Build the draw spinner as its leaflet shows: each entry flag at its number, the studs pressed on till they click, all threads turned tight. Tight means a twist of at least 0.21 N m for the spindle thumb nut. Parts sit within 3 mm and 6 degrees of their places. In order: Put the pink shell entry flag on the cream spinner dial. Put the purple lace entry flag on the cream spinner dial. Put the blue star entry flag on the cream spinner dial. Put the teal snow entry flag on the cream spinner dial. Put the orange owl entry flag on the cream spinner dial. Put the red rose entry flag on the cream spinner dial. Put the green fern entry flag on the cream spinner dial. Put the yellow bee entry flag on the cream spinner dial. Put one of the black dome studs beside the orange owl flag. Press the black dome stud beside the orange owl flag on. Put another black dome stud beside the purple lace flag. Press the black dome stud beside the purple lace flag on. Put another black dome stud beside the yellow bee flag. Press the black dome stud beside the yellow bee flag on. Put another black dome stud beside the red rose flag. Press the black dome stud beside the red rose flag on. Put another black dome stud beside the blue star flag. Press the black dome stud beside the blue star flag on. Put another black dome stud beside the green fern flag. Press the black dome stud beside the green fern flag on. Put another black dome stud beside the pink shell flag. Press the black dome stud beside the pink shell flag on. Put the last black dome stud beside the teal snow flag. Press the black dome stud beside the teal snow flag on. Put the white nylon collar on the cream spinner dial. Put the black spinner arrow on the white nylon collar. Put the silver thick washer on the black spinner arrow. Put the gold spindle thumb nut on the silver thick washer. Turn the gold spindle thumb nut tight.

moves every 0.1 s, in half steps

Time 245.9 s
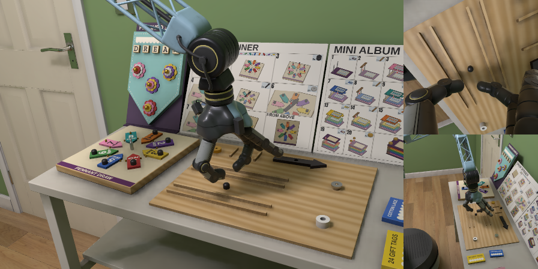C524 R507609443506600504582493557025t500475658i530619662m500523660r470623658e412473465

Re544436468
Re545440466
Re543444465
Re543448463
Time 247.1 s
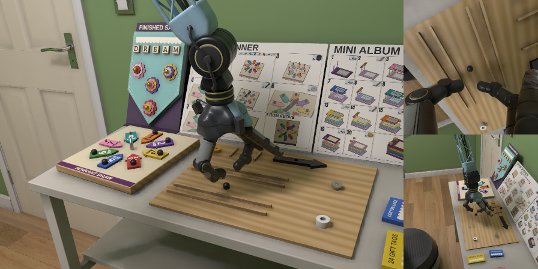C524 R507609443506600504582493557025t500475658i530619662m500523660r470623658e439443441

Re533478462
Re533482464
Re532484466
R501500498e529486467
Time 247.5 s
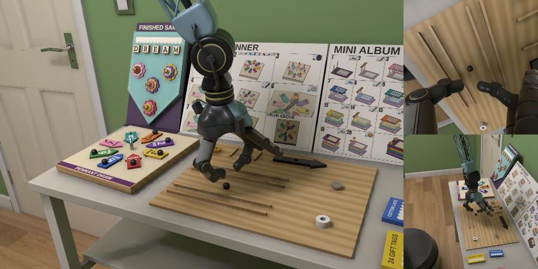C524 R507609443506600504582493557025t500475658i530619662m500523660r470623658e446439434

Re527488469
Re527488469
Re524490472
hold
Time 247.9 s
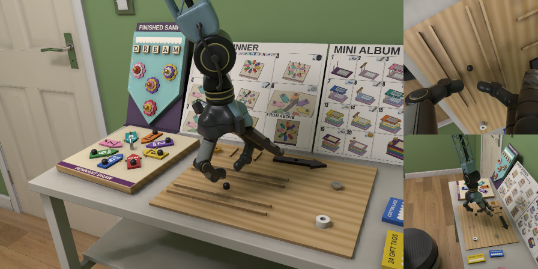C524 R507609443506600504582493557025t500475658i530619662m500523660r470623658e452437427

hold
hold
R500490500500494500500t500503500m500497500
R500480500500484500500t500502499i500505496m500497499r500500499
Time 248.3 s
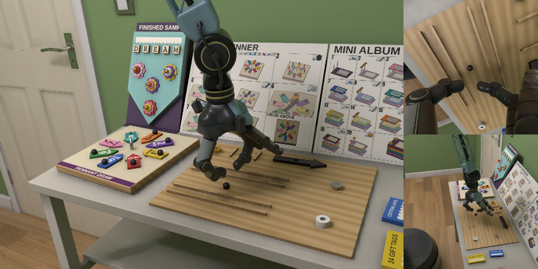C524 R507608443506600504580493560022t500476658i530619662m500521660r470623658e452436427

R497476501500468500500t500501500i500506495m500499500r500501499
R497480503500452500500t500501499m500498499
R496486505500434500500t500501499i500500499m500497499r500501499
R498490506500424500500t500499500i500501499m500499500r500503497
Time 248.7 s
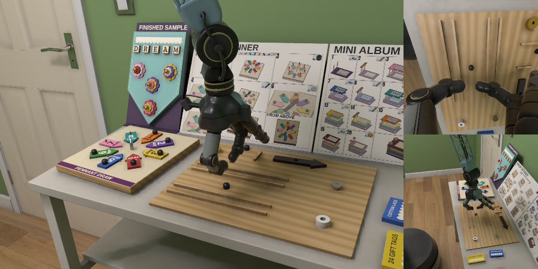C524 R506604444504600506550493587018t500477657i530622659m500519659r470621661e454432420

R498494506500420500500t500501500i500499501m500498500r500501499
R496498505500418500500i500502498m500501501r500505496
R496502505500418500500i500501499
R496504505500418500500
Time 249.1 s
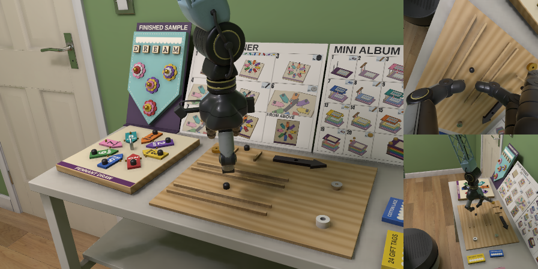C524 R505604445500600507490493599018t500477658i530622660m500519660r470624658e461431412

R496510505500418500500i500504496m500501500
R496516507500422500500
R498526506500432500500
R499534504500444500500
